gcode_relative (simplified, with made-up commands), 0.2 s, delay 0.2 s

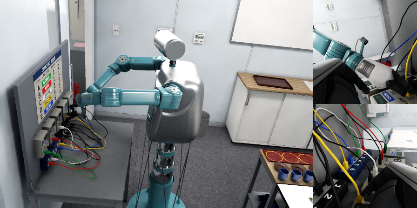R 635 -37 181, 71 0 -70, -2 100 -2, 1, tips 16 36 124, 16 59 125, 6 45 63. L 595 4 292, 75 -32 -58, 39 92 0, 14, tips 15 -27 124, 15 -67 126, 6 -44 74. Base. Camera 166 1502 1138, -4 -89 -46, -99 -1 10

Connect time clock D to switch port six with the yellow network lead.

T1 G91 G1 X3.4 Y-1.6 Z0.8 A0.0 B0.0 C0.0 S0.0
T1 M100 (index) 0.2 -0.2 -1.0
T2 G91 G1 X0.0 Y0.0 Z0.0 A0.0 B0.0 C0.0 S13.7
